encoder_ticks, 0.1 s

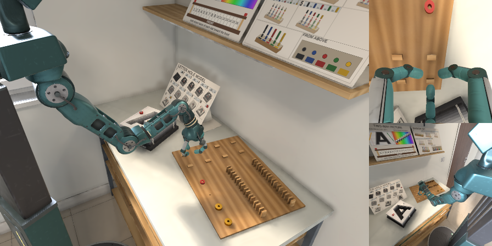R joints 21 29 85 -22 -86 -148, 514 -214 916, -8 5 -100, -51 85 8, 34, tips 0 -25 136, 22 13 136, -22 13 137. Torso joints 724. Base. Camera -273 -758 1713, 67 49 -55, 60 -80 1
2292,2375,3019,1794,1066,367,34,0,-25,136,22,13,136,-22,13,137,724,0,0,2048

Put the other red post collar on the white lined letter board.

2372,2354,3033,1785,1098,380,34,0,-25,136,22,12,136,-22,13,137,724,0,0,2048
